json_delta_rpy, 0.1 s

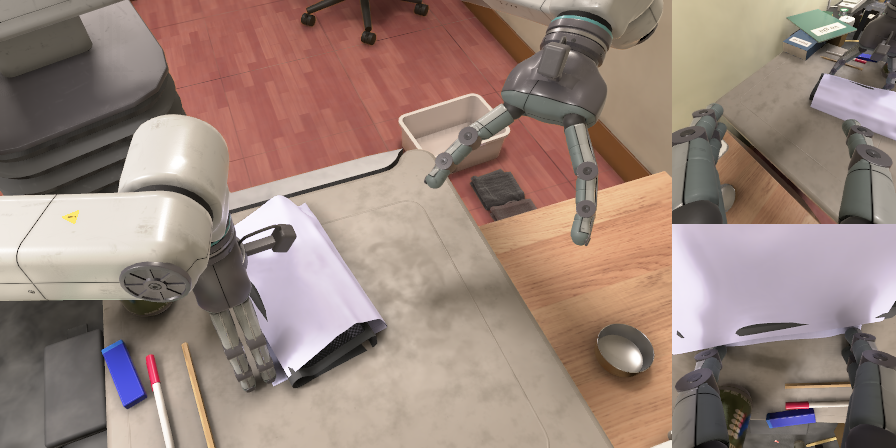R 560 68 45, 0 -2 -100, 99 -12 0, 126, tips 0 -74 145, 12 74 147, -12 74 147. L 663 342 171, 37 -73 -58, -91 -40 -8, 126, tips 0 75 145, 12 -74 147, -12 -74 147. Camera 875 51 571, -55 27 -79, 51 86 -7

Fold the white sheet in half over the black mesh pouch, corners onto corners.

{"right": {"position": {"x": 0.7, "y": 3.2, "z": -0.3}, "rotation": {"roll": 0.0, "pitch": -0.1, "yaw": 1.0}, "grip": 0.93}}
